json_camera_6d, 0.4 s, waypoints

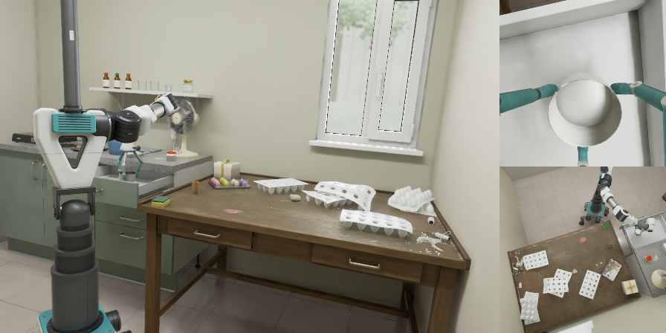R -689 57 2063, -6 98 17, -86 4 -50, 83, tips 0 -46 199, 42 25 199, -42 25 200. Base. Camera 509, 7 -98 -17
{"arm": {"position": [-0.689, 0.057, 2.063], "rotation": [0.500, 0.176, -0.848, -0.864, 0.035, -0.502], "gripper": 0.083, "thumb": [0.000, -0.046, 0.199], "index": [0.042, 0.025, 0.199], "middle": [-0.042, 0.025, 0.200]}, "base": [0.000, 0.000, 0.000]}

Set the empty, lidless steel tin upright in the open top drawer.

{"arm": {"position": [-0.693, 0.118, 2.074], "rotation": [0.500, 0.181, -0.847, -0.864, 0.032, -0.503], "gripper": 0.069, "thumb": [0.000, -0.035, 0.198], "index": [0.027, 0.017, 0.197], "middle": [-0.028, 0.016, 0.198]}, "base": [0.000, 0.000, 0.000]}
